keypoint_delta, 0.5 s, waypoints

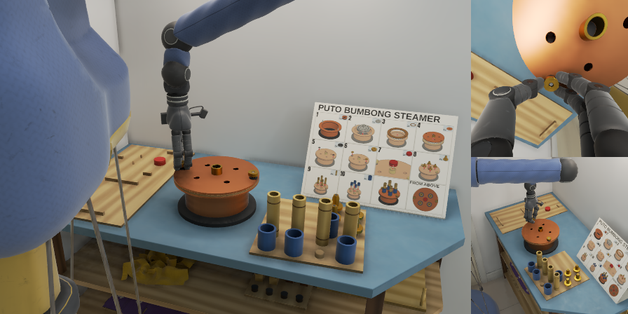R -161 562 1247, 1 100 0, 26 0 -97, 17, tips 0 -20 176, 15 20 178, -15 19 178. Base. Camera 696, 0 40 92, 100 0 0

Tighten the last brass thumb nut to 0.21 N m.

R504500499522499482476499519t500513495i500491497m500491497 B500500500
